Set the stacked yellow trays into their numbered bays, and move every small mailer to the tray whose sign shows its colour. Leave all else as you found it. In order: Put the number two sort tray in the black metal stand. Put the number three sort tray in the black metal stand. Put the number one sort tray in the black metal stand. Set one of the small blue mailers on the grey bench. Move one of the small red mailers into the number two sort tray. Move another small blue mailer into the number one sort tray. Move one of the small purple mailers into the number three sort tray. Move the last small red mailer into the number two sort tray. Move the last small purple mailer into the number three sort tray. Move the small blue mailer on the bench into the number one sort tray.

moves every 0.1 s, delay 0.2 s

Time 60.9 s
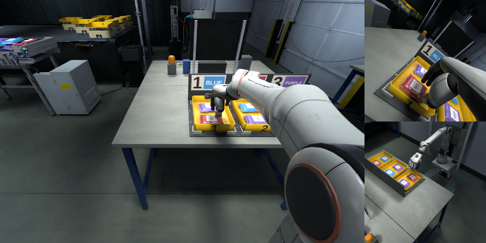C537 R544608411499598520492480598032t521540676i530593678m505593677r483594672l461597655e544533265 E500538

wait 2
Rt500499501i500502501m500499500
Rt500488503i499514503m501489492r500494498l500499500
Rt500470504i496534503m502472469r501476482l504484494
Rt500455500i493546498m503469444r503461451l508466475
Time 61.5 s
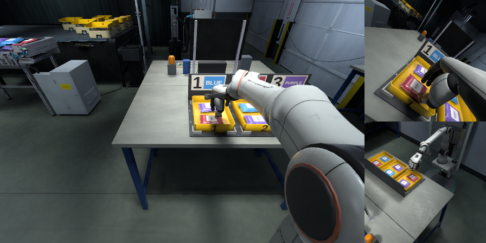C537 R544609411499598520492480598033t521540676i530594679m505593677r483594672l461597655e544533265 E500538

Rt501460497i493538495m503483442r503470435l509461449
Rt500472495i495522495m502498466r502488444l505475442
Rt500487497m500499487r501500475l501493458
Rm500500494r500503491
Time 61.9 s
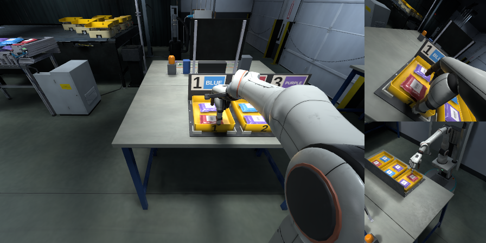C537 R544609411499598520492480598082t521497678i523640679m509561622r485556624l469562628e544533265 E500538

Rr500501496
Rl501500498
Rm500500499l500501498
B502496500
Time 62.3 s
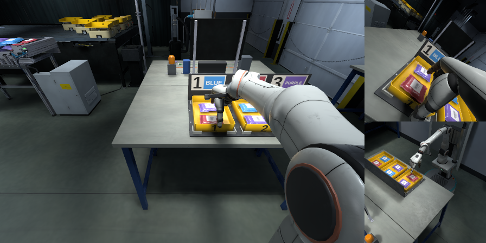C537 R544609411499598520492480598099t521484675i521646677m509562606r486557596l470555587e544533265 E500538

B506488500
B512477500
Rl501500500 B517467500
B522458501
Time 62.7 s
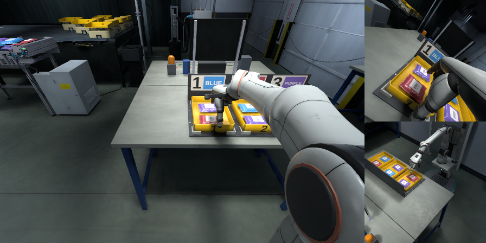C537 R544609411499598520492480598099t521484675i521646677m509562606r486557594l469556585e545533266 E500538

B525451501
B527446500
B528444500
B530443500
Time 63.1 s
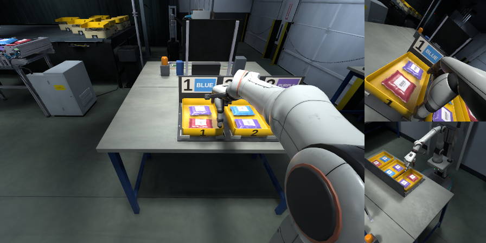C537 R544609411499598520492480598099t521484675i521646677m509562606r486557594l470556585e545533265 E500538

B529444500
B526449501
B524453501
B520461500
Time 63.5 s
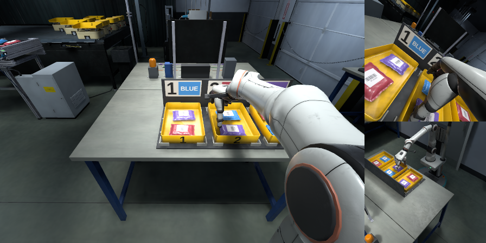C537 R544609411499598519491480598099t521484675i521646677m509562606r486557594l470556585e544533265 E500538

B515470500
B510480500
B505491500
hold
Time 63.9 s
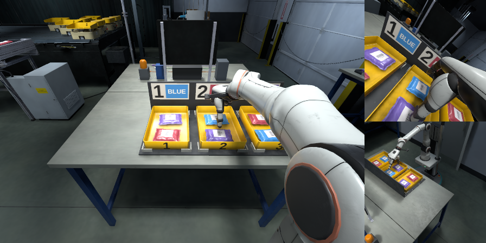C537 R544609411498598519491481598099t521484675i521646677m509562606r486557594l470556585e544533265 E500538

hold
hold
hold
hold
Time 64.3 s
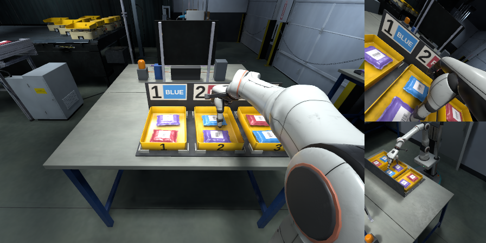C537 R544609411499598520492480598099t521484675i521646677m509562606r486557594l470556585e544533265 E500538

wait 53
R502504505497501500500t500506502i500498501
R503510512493501500500t500512501i500492501
R503515519490501500500t500515501i500488501
R504517522490502499500t500511500i500488500
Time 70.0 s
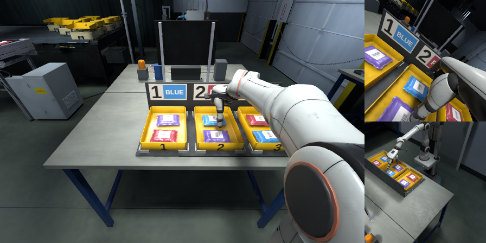C537 R544610413499599517492483598095t521487676i521645677m509562605r486557594l470556585e545534271 E500538

R504515519491502499500t500510500i500489500
R503511513494501500500t500512500i500488500
R502505506497501500500t500504500i500497500
R501500501t501517500i501484500m500500497r500501497l500500498
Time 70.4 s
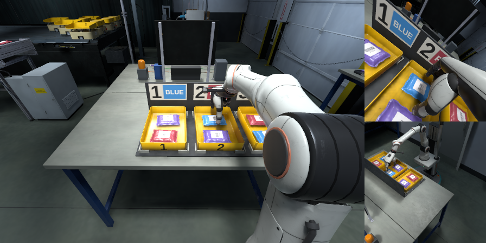C537 R545617420500600503494497600074t521501677i521631678m509562605r486557594l470556585e546536283 E500538

Rt500502500i500497500m499500500r500500499l500499500
Rt500503500i500497500m500500501
R500501499t499494500i499506500r500500502l500500501
R499508502501498500500t500493500i500507500r500500501
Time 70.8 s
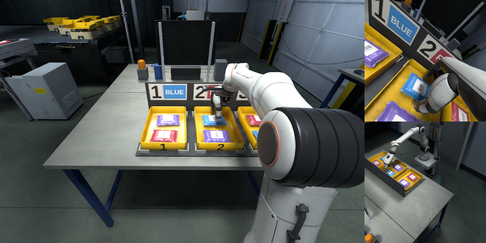C537 R546618422500600500495500600054t522515677i522618678m508562604r486557593l470555584e546538287 E500538

R499515504501497500500
R499521503501497500500
R500522501
R500520500
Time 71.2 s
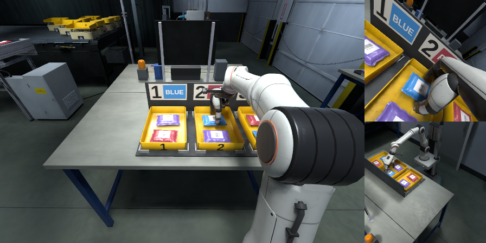C537 R545623423500600500492500600066t521507677i522626678m509562606r486557594l469555585e546538289 E500538

R500515499
R500508499
hold
hold
